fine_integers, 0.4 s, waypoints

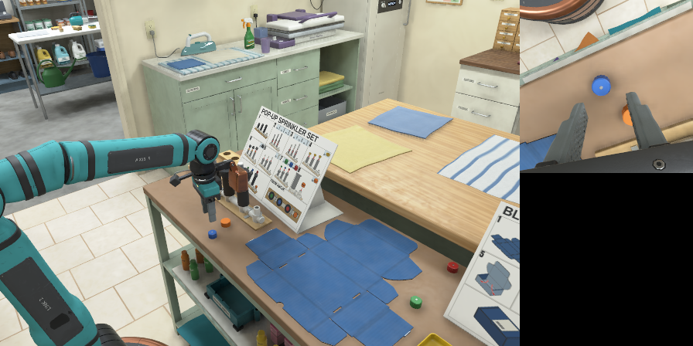R 462 -116 84, 0 0 -100, 55 84 0, 43. Base. Camera -327 -784 793, 74 45 -49, 50 -87 -4
46226,-11597,8449,8933,30090,38,4275,0,0,0

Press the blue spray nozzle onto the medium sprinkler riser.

45893,-11536,5905,9139,30048,36,4275,-5,0,1
